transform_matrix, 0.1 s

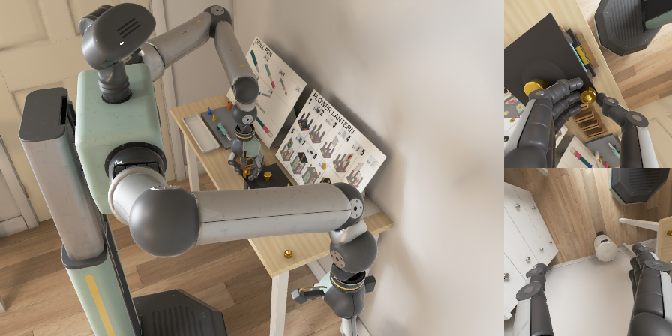R 413 -531 354, 0 0 -100, 0 100 0, 126, tips 0 -75 145, 23 74 147, 0 74 147, -23 74 147. L 393 159 152, 2 -1 -100, -93 38 -2, 22, tips 0 21 145, 23 -17 146, 0 -20 147, -23 -18 146. Base. Camera 135 -968 1209, 18 72 -67, 97 -24 0
right matrix: -1.000 0.001 -0.002 0.413 0.001 1.000 0.002 -0.531 0.002 0.002 -1.000 0.354; gripper: 0.126; thumb: 0.000 -0.075 0.145; index: 0.023 0.074 0.147; middle: 0.000 0.074 0.147; ring: -0.023 0.074 0.147
left matrix: -0.377 -0.926 0.016 0.393 -0.926 0.377 -0.007 0.159 0.001 -0.017 -1.000 0.152; gripper: 0.022; thumb: 0.000 0.021 0.145; index: 0.023 -0.017 0.146; middle: 0.000 -0.020 0.147; ring: -0.023 -0.018 0.146
base: 0.000 0.000 0.000

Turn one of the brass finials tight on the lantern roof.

right matrix: -1.000 0.001 -0.001 0.413 0.001 1.000 0.001 -0.531 0.001 0.001 -1.000 0.354
left matrix: -0.541 -0.841 0.013 0.392 -0.841 0.541 -0.009 0.159 0.000 -0.016 -1.000 0.152; gripper: 0.005; thumb: 0.000 0.008 0.140; index: 0.023 -0.011 0.145; middle: 0.000 -0.012 0.144; ring: -0.023 -0.012 0.145
